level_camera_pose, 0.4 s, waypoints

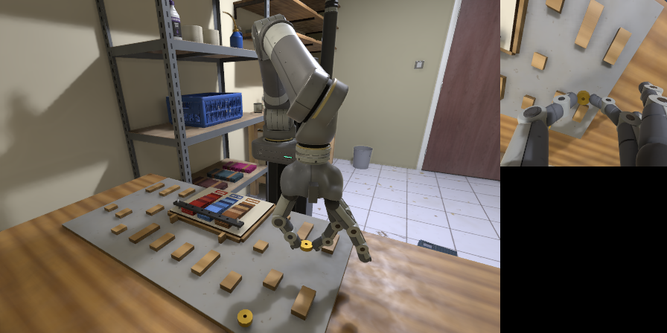R 108 317 406, 0 100 -1, 98 0 -17, 20, tips 0 -23 176, 30 103 172, 0 20 178, -30 104 172. Base. Camera 408, -1 35 94, 100 3 0
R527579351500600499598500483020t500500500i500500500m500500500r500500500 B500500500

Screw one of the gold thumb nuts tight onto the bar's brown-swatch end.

R518576359499600500599501510005t500508497i500491504m500489497r500491504
